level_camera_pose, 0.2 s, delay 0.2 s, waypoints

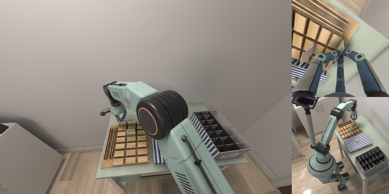R -175 548 419, 0 100 0, -7 0 100, 5, tips 0 -9 147, 9 5 147, -10 6 147. Base. Camera 622, 0 64 77, 100 0 0
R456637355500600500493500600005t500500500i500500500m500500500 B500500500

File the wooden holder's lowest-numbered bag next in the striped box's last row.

R456636355500600500493500600000t500507497i492495496m507495497
